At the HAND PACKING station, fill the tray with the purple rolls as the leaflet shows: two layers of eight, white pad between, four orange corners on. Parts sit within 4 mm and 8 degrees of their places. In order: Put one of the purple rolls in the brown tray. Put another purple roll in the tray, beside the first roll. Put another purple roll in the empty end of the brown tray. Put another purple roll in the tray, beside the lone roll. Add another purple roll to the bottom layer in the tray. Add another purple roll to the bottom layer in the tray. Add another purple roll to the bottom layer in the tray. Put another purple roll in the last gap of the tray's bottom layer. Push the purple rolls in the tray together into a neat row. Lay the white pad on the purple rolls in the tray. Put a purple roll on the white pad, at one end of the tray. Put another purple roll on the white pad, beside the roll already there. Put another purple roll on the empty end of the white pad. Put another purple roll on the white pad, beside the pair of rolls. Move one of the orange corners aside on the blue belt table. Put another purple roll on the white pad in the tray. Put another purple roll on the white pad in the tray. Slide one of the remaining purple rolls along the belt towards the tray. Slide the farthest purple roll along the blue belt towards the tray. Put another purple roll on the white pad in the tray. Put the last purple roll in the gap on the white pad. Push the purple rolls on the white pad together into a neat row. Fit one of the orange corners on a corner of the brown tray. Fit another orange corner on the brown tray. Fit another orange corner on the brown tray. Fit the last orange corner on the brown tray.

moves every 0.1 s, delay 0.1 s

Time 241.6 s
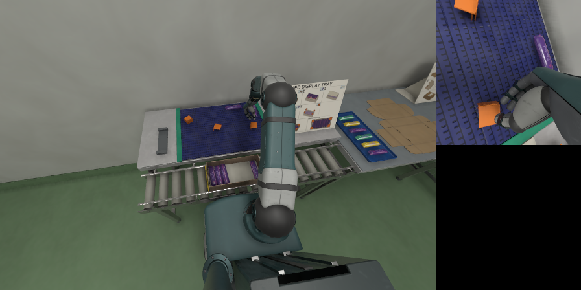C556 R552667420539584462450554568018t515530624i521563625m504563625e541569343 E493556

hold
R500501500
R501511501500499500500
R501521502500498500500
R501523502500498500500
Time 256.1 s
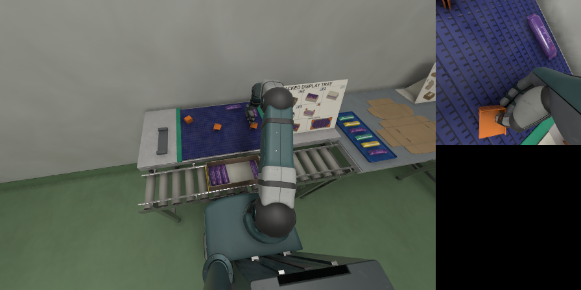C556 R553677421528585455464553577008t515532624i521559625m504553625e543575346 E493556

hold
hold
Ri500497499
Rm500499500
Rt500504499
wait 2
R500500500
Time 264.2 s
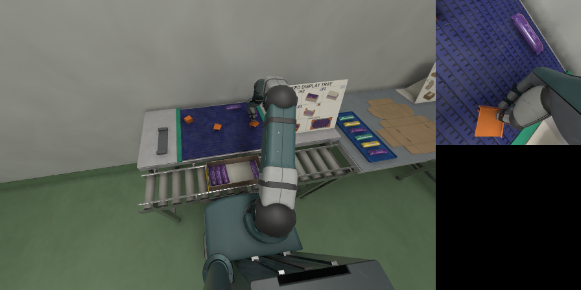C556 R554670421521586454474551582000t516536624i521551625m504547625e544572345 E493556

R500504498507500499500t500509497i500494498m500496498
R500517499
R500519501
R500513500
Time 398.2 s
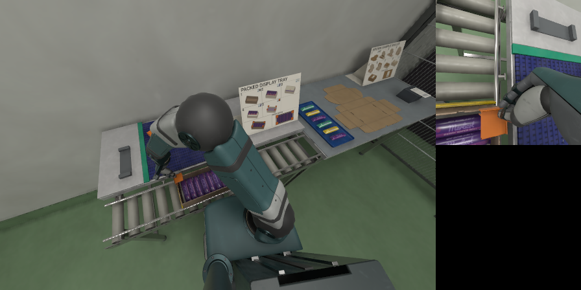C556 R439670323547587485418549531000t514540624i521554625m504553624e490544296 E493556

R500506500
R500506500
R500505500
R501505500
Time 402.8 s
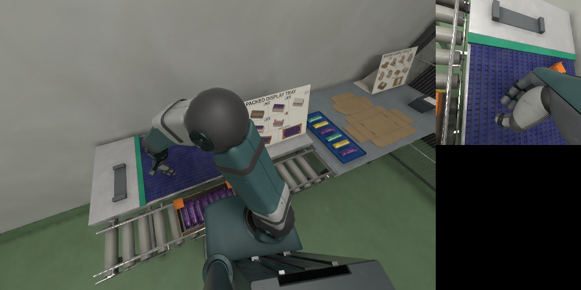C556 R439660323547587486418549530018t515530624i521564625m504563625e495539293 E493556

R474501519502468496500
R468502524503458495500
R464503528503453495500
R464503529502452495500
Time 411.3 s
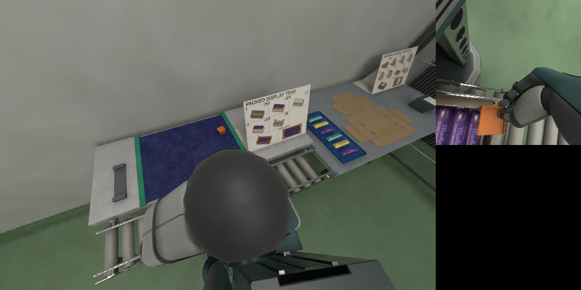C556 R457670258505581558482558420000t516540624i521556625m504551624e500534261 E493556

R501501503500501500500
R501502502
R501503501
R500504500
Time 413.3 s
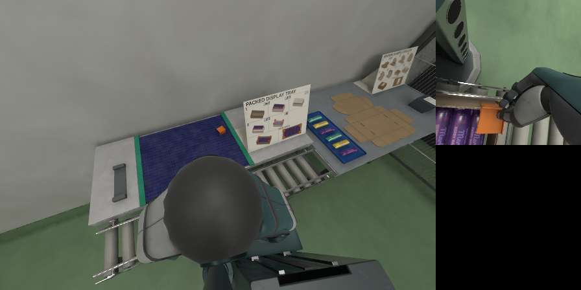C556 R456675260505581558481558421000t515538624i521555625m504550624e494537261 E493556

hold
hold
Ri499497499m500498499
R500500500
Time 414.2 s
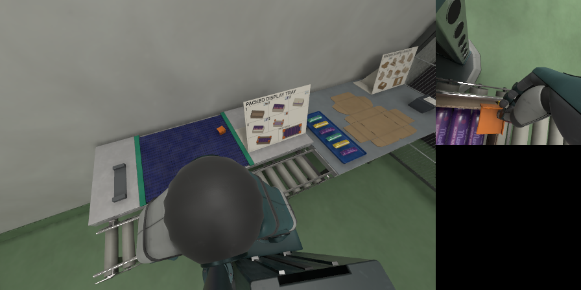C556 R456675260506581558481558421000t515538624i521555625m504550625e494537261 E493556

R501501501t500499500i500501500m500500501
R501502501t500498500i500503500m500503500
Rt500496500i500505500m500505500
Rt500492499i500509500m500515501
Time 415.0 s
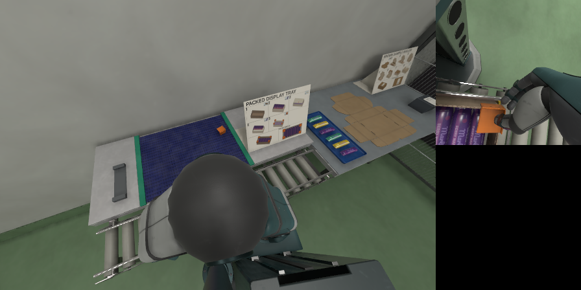C556 R457673260506581558481558421021t515528624i521563625m504563625e496536261 E493556

R504475521499524498500
R506483532499536497500
R508492538499543497500
R509498541499547497500
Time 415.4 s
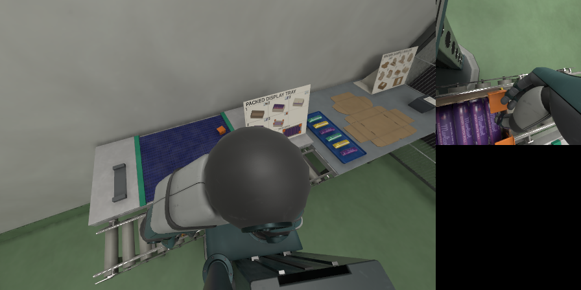C556 R460664269530581550453558434018t515530624i521563625m504564625e504532266 E493556

R509500542499547497500
R510500542499547496500
R511499541499548497500
R512500541500548497500
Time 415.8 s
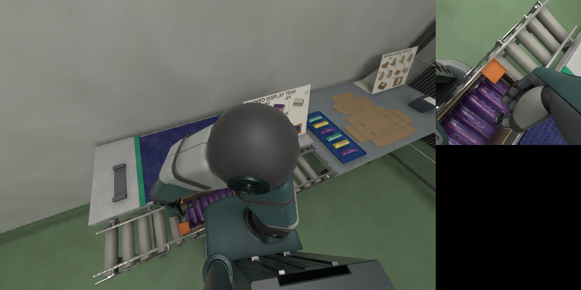C556 R465664286559579515423561479018t515530624i521563625m504564625e505532275 E493556

R512500541500547497500
R512500541500547497500
R513500540500547497500
R515500541500548497500
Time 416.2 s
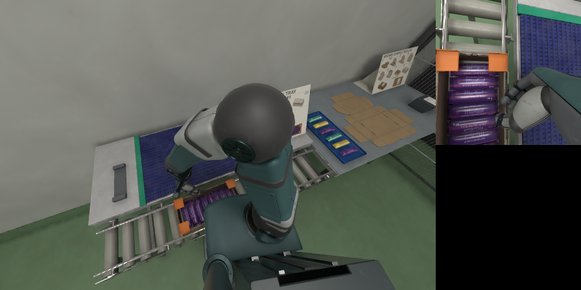C556 R471663302557577471431564534018t515530624i521563625m504564625e507532284 E493556

R516500541500548496500
R515500540500547496500
R515501540500547496500
R516500540500547495500
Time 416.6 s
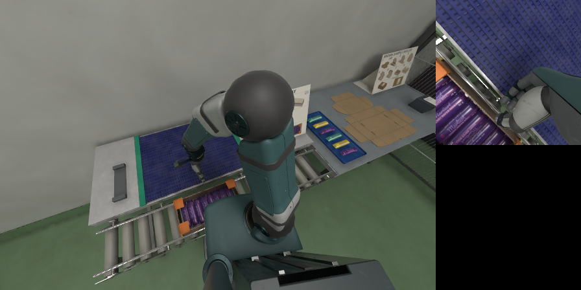C556 R477663319528574438475567569018t515530624i521563625m504564625e510533294 E493556

R517500540500547495500
R517500541500547494500
R516500542500547494500
R516500543500547493500
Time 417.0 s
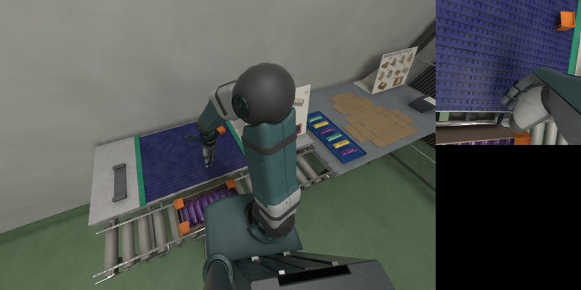C556 R484663338486573433532568566018t515530624i521563625m504564625e514536303 E493556

R516500543500547492500
R517500544500547492500
R516500545500547491500
R516499546499547490500
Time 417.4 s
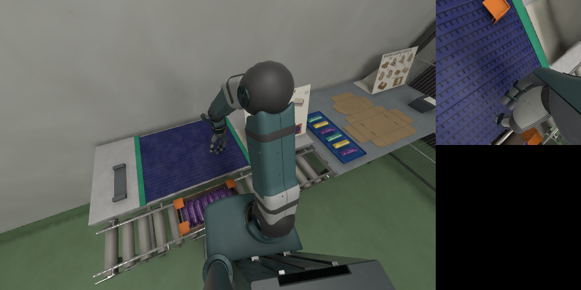C556 R492662358453576455575561526018t515530624i521563625m504564625e518539312 E493556

R516499548499547489500
R515499549499546488500
R515499550499546488500
R515499550499544487500
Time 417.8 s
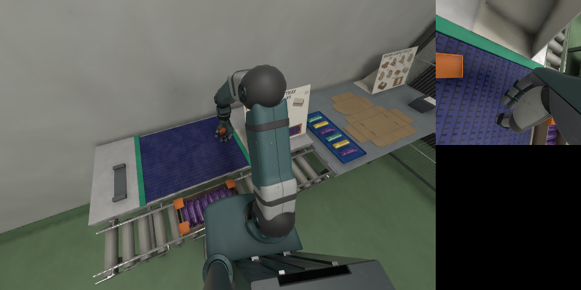C556 R499662381447585490582547467018t515530624i521563625m504564625e520546323 E493556

R514499549499543487500
R511503539500534489500
R507510523500520493500
R503511510500509497500
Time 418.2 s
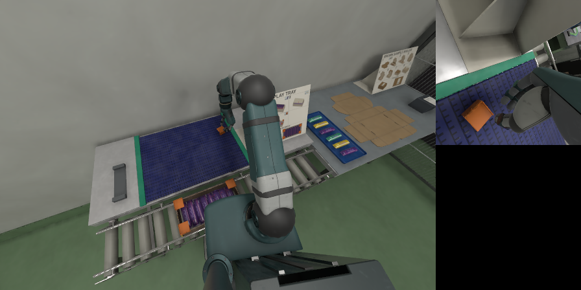C556 R506663400465592514558534426018t515530624i521563625m504564625e521559335 E493556

hold
hold
R499500500
hold
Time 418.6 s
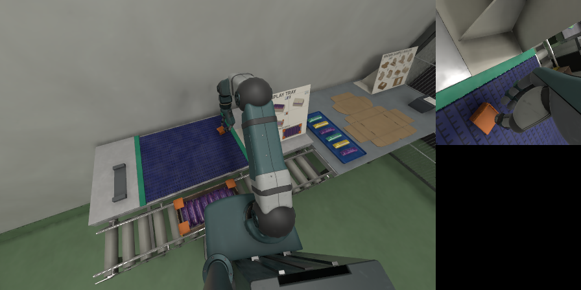C556 R506665402467593516555533423018t515530624i521563625m504564625e520562338 E493556

R500500500
R500506499
R500517499
R499523500500501500500
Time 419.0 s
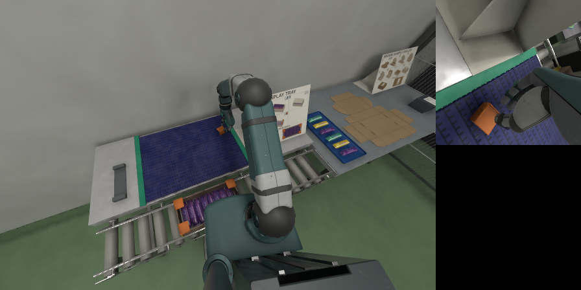C556 R506667402467593516556533424018t515530624i521563625m504564625e520563338 E493556

R499521500
R500514500
R501507499
hold
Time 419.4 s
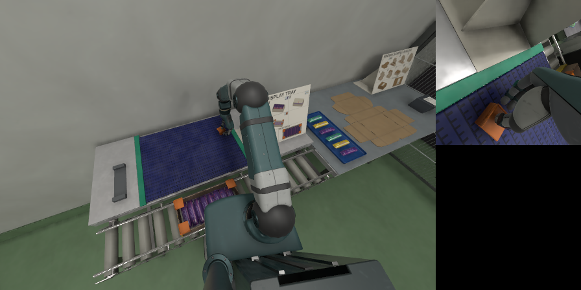C556 R506675402467593516555532423018t515530624i521563625m504564625e520567341 E493556

hold
hold
Rt500505500i500495500m500495500
R499500501
R499500501500500500500i500494500m500495500
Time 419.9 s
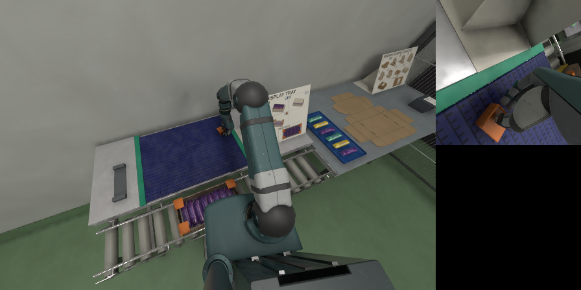C556 R506675402467593516555533423015t515531624i521561626m504561625e520567341 E493556

Rt500505500i500494500m500495500
Rt500505500i500494500m500495500
R500501499t500506500i500494500m500495500
Rt500508499i500499499m500494499
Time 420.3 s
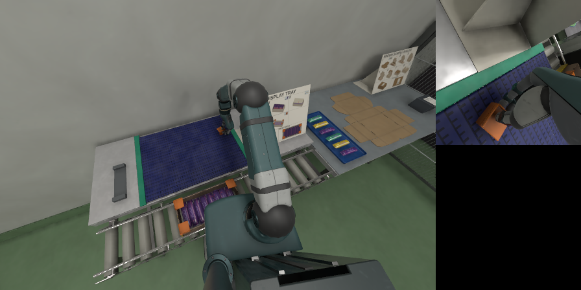C556 R506675402467593516555533423007t515534625i521556626m504556626e520567341 E493556

Rt501509499m500499500
Rt501506498i500495498m500499499
Rt502509497i500492498m501498498
Rt502512495i499489497m501496497
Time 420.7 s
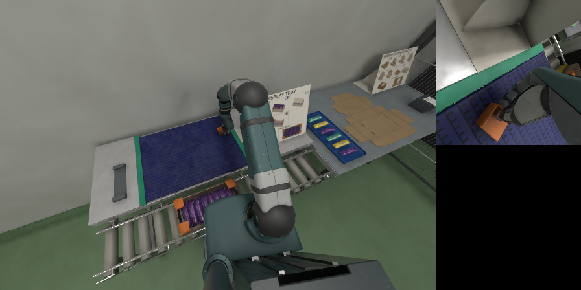C556 R506675402467593516555533423003t514537625i521554626m504554626e520567341 E493556

Rt502513496m500496498
Rm500497499
hold
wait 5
R499501500
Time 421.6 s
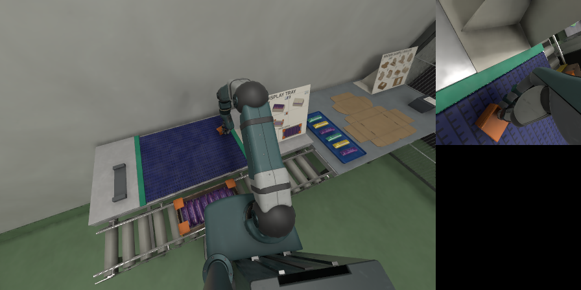C556 R506675402467593516555533423000t514538625i521552626m504552625e520567341 E493556

R499499500
R499497500
R500490500
R500481500
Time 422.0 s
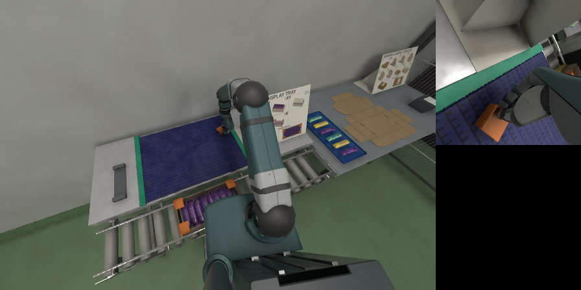C556 R506674401467593516555533423000t514539625i521552626m504552625e520566340 E493556

R499475491501500500500
R497475475502500500500
R495481460502500499500
R493490449503499499500
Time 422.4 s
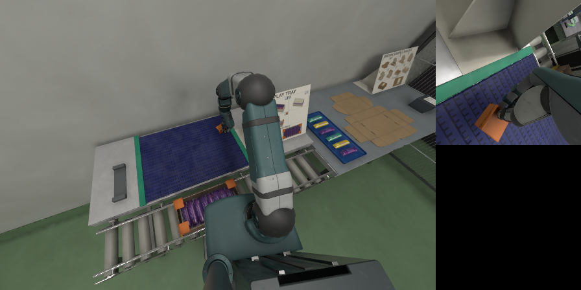C556 R505664394468593518555534424000t514539625i521552626m504552625e520558334 E493556

R492496444503499500500
R493498443503498499500
R493498443503498500500
R493498443503497500500
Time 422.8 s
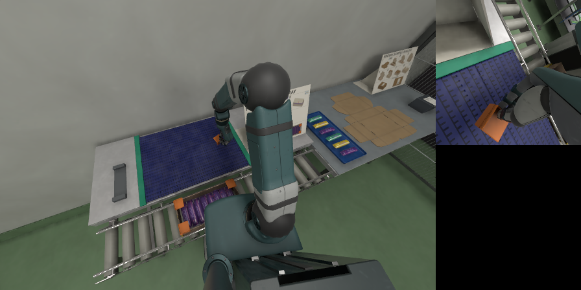C556 R501662370468592523557538427000t514539624i521552626m504552625e519543318 E493556

R493499444503496500500
R495499448503495500500
R497499458502495500500
R498499470501496500500
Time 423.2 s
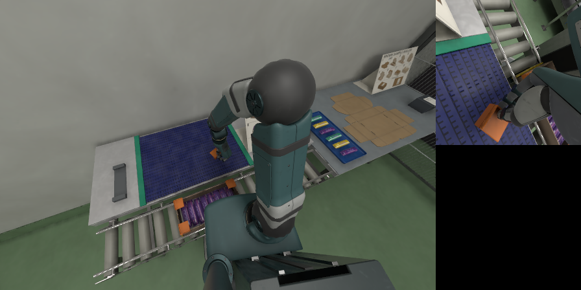C556 R498661347466590526561543433000t514539625i521552626m504553625e520533301 E493556

R499499483
R501500493500499500500
hold
hold
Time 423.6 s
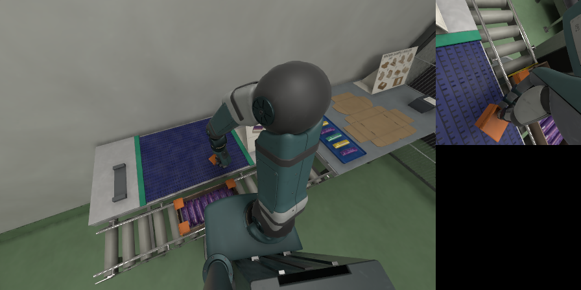C556 R497661340465590527563543435000t514539624i521552626m504553625e521531295 E493556

hold
hold
hold
B493500495
B482500487
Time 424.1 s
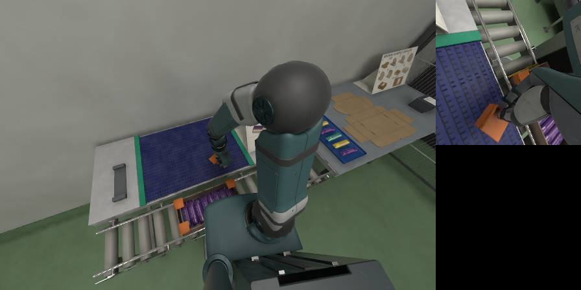C556 R497661340465590526563543435000t514539624i521552626m504553625e521531295 E493556

B469501477
B458501469
B449502463
B443502458
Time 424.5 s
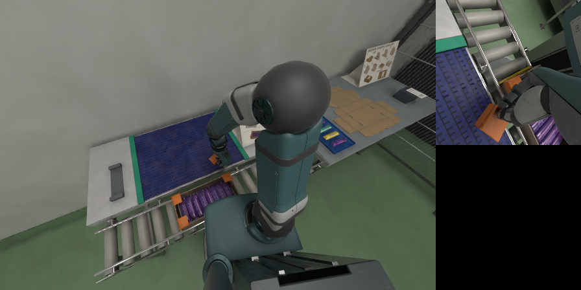C556 R497661340465590526563543435000t514539624i521552626m504553625e520531295 E493556

B439502455
R500500500 B437503454
B438503454
B442502458
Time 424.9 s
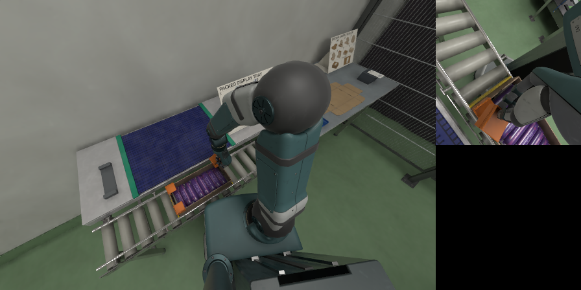C556 R497661340465590526563543435000t514539625i521552626m504553625e520531295 E493556

B449502464
B458501469
R500500501 B469501478
B481501487
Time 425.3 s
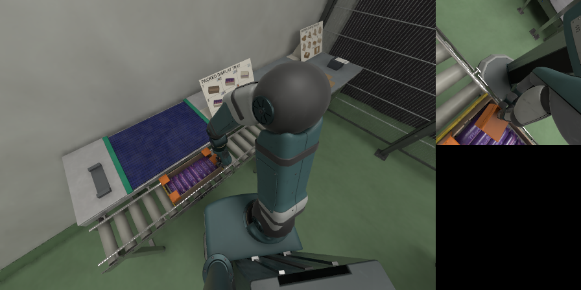C556 R497661340465590526563543435000t514539624i521552626m504553625e520531296 E493556

R499500501
hold
hold
hold
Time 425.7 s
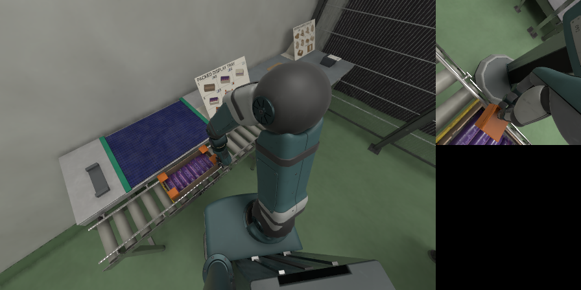C556 R497661340465590526563543435000t514539625i521552626m504553625e521531295 E493556

hold
hold
R500508502502504500500
R500515504503507500500
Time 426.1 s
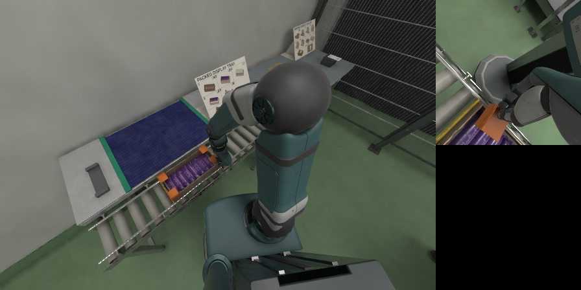C556 R497661340465590526563543435000t514539625i521552626m504553625e521531295 E493556

R501517503503506500500
R501514502
R501508500501501500500
hold
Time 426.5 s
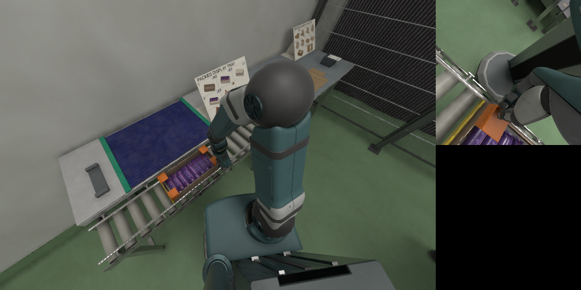C556 R497668341467589532558546432000t514539624i521552626m504553625e518533300 E493556

hold
hold
hold
R500500499t501511496m500498500
R500501499
